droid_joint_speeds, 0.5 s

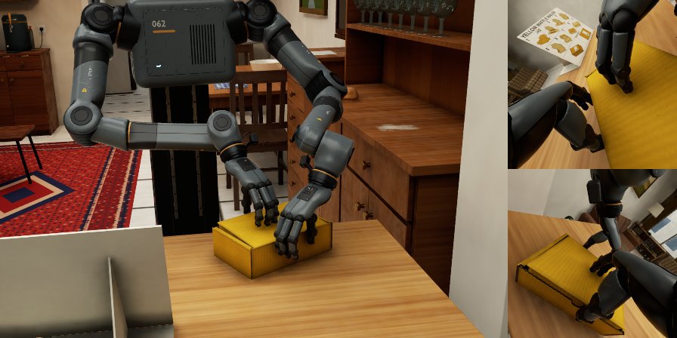R joints 35 20 -72 97 3 -66 65, 498 98 90, 5 2 -100, 93 36 5, 78, tips 17 1 124, 28 94 125, 6 97 124, -17 93 121. L joints 34 37 -40 77 71 -54 -39, 618 157 56, 0 1 -100, -47 88 1, 66, tips 17 -6 124, 27 -88 125, 6 -89 124, -16 -90 121. Torso joints 763. Base. Camera 1692 -204 589, -93 23 -30, 25 97 -3

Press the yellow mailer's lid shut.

[0.01, -0.01, 0.01, -0.02, 0.07, -0.01, -0.03, 0.23, 0.000, -0.002, -0.002, 0.000, 0.000, 0.000, 0.000, -0.007, 0.002, 0.000, 0.000, 0.000, 0.00, 0.00, 0.00, 0.00, 0.00, 0.00, 0.00, 0.27, -0.001, 0.002, -0.002, 0.000, 0.000, 0.000, 0.000, -0.002, 0.002, 0.000, 0.000, 0.000, 0.000, 0.000, 0.000, 0.000]
